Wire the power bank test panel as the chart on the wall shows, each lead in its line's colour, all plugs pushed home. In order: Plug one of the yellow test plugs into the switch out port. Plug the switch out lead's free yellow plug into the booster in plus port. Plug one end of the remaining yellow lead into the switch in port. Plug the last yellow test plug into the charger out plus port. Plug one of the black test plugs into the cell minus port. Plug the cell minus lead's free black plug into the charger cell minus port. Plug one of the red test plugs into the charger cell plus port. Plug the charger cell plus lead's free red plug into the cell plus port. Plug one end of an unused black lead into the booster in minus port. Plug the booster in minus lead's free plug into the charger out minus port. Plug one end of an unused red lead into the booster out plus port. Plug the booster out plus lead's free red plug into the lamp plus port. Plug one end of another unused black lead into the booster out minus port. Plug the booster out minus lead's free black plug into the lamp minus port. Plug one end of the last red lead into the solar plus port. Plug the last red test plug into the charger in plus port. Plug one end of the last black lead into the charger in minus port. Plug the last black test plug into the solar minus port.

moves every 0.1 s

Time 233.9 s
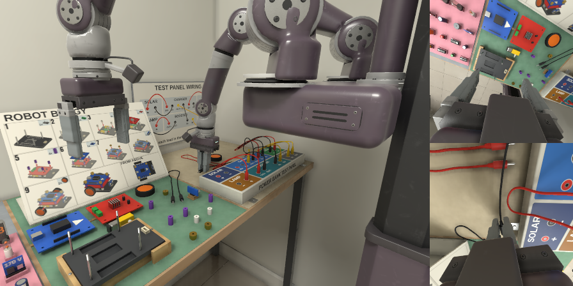C515 R493583451495600502590505457012e526464441 L449536360500600500547500588094e490422357

R495491497503463503500
R494493495504463503500
R492495494504463503500
R492498493504463502500
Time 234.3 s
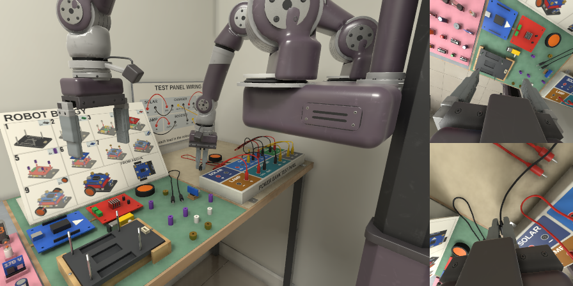C515 R490580449489599503599510510012e526461439 L449536360500600500547500588094e490422357

R491500492505463503500
R493501492506463503500
R495502492506463503500
R499503491506463503500
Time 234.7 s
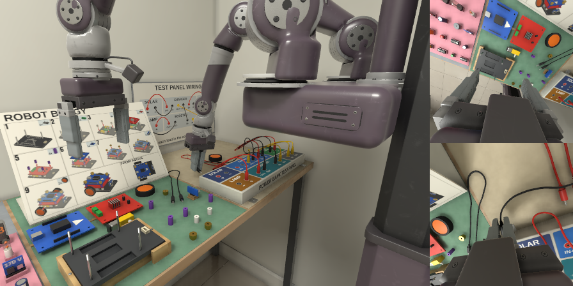C515 R487581445484599504578510561012e526462436 L449536360500600500547500588094e490422357

R503504492507465503500
R504502495505474502500
R504501496503485501500
R505498497501493501500
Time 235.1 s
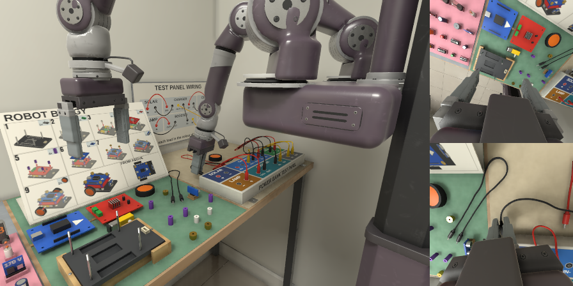C515 R487582443480598504549507587012e526462435 L449536360500600500547500588094e490422357

R507495496
R508492496
R509491496500500499509
R511491495
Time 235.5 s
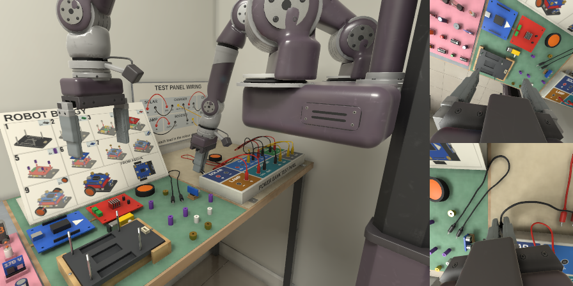C515 R490579442479598504547507588012e528459434 L449536360500600500547500588094e490422357

R510491495
R509492496
R508494497
R508495497
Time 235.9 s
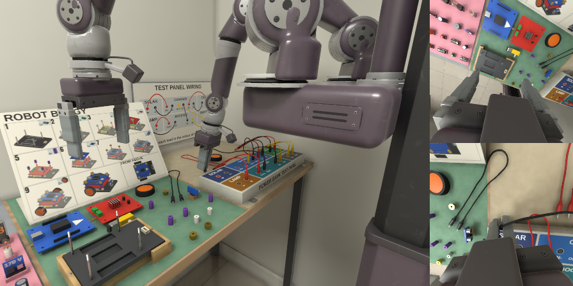C515 R493576440479598504547506588012e528455433 L449536360500600500547500588094e490422357

R506494497
R504487498
R502477499500499500500
R509467493501494499500
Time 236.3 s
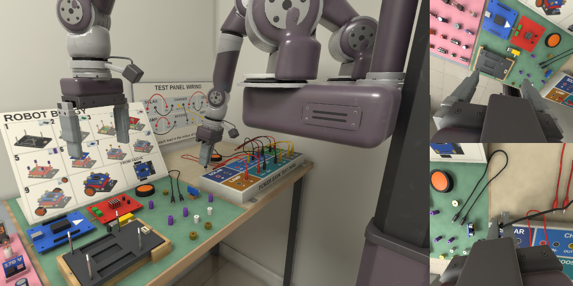C515 R495571439479598504547506588012e530450433 L449536360500600500547500588094e490422357

R518464485502489499500
R529474476502486499500
R537487468501485500500
R540496465501485500500
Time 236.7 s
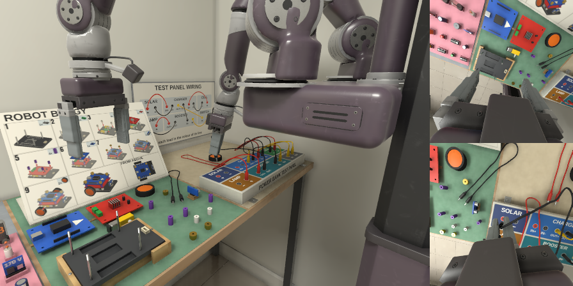C515 R506560430479598502529504596012e537438427 L449536360500600500547500588094e490422357

R539501465501485499500
R535512469501485499500
R528523475501485500500
R517526486501485500500
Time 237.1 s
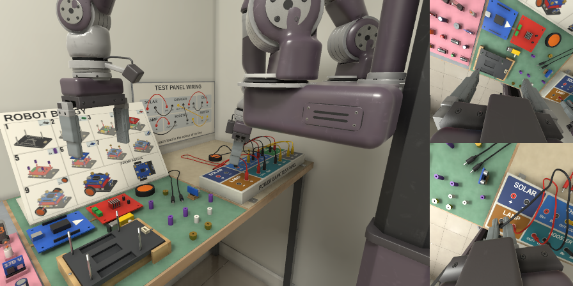C515 R519565417480598500508502600012e538440417 L449536360500600500547500588094e490422357

R507521496502486500500
R503512500
R501504500500497501500
hold
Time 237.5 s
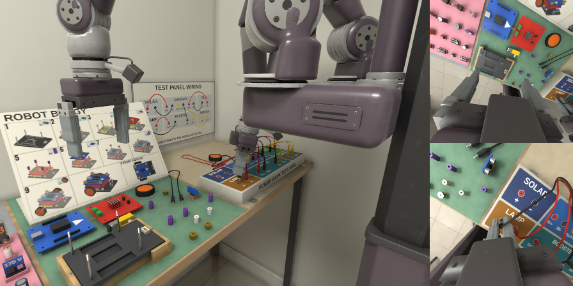C515 R521571416479598499495500600012e535446417 L449536360500600500547500588094e490422357

hold
hold
hold
R502500501500500503490
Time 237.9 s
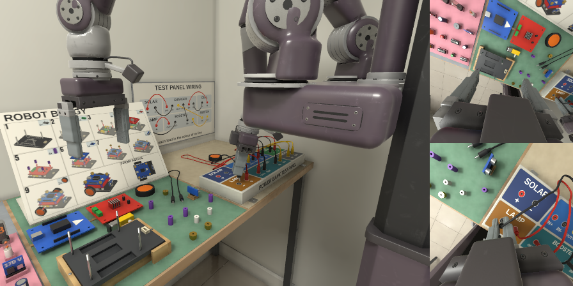C515 R521571416479598499495500600012e535446417 L449536360500600500547500588094e490422357

R502500501500500507500
R502500500500500509500
R502501500500501509500
R502502500499501509500
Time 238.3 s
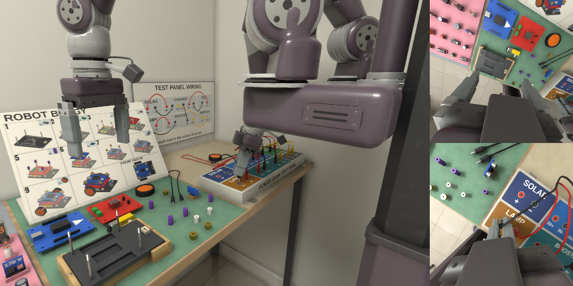C515 R521572416468595499495500600011e536448417 L449536360500600500547500588094e490422357

R502501500499500508500
R502500500500500505500
hold
R501501500500500501500
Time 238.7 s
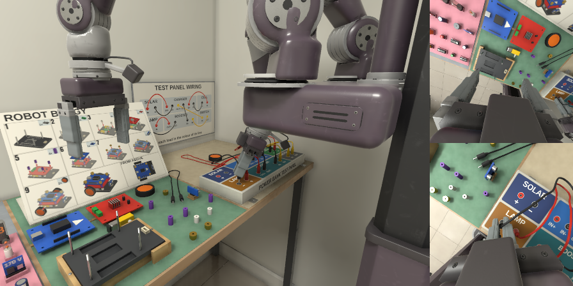C515 R521572416461592499496500600011e536451417 L449536360500600500547500588094e490422357

R501502500
R501504500
R501505500
hold
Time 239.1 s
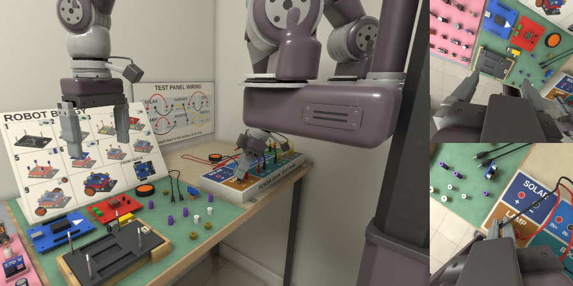C515 R521574416461592498496500600011e536453417 L449536360500600500547500588094e490422357

hold
hold
hold
R501504500
R501508500
